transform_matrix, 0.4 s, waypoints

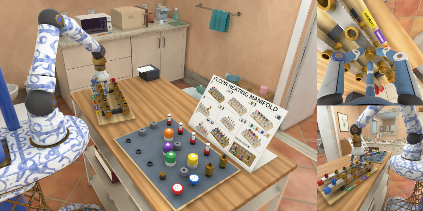R 413 281 101, -2 0 -100, -19 98 1, 35, tips 0 -25 146, 22 13 146, -23 13 146. Base. Camera -25 -960 801, 47 71 -52, 84 -55 1
matrix: -0.982 -0.189 -0.016 0.413 -0.189 0.982 0.004 0.281 0.015 0.007 -1.000 0.101; gripper: 0.035; thumb: 0.000 -0.025 0.146; index: 0.022 0.013 0.146; middle: -0.023 0.013 0.146
base: 0.000 0.000 0.000

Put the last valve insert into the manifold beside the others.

matrix: -0.983 -0.185 -0.016 0.413 -0.185 0.983 0.004 0.278 0.015 0.007 -1.000 0.116; gripper: 0.037; thumb: 0.000 -0.026 0.146; index: 0.023 0.013 0.146
